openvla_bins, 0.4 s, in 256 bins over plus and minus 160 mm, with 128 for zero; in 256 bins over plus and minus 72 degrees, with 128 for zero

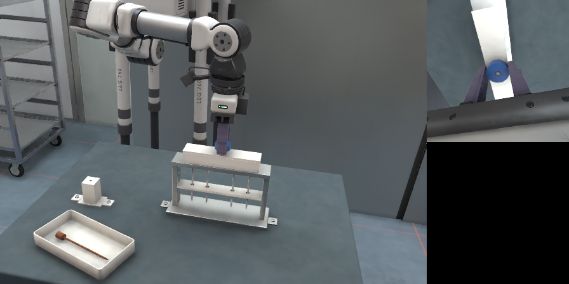R 21 4 837, -5 89 45, 14 -44 89, 33. Base. Camera 562, 5 -89 -45

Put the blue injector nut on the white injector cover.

128 127 128 132 50 90 100 128 128 128
